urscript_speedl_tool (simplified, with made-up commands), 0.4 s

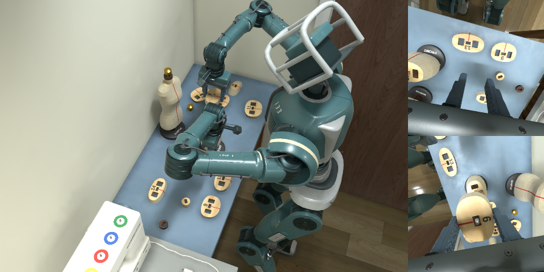R 41 1233 1191, -1 100 -1, -93 -1 36, 58. L 37 1331 1006, 0 100 0, -34 0 -94, 33. Base. Camera 1567, 0 78 63, 100 0 0

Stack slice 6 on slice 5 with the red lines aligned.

right: speedl(in_tool([-0.005, -0.002, 0.063, 0.01, 0.98, 0.01]), a=5)
right: rq_move(126)
left: speedl(in_tool([0.000, 0.000, 0.000, 0.00, 0.00, 0.00]), a=5)
left: rq_move(180)
set_base([0.000, 0.000, 0.000])
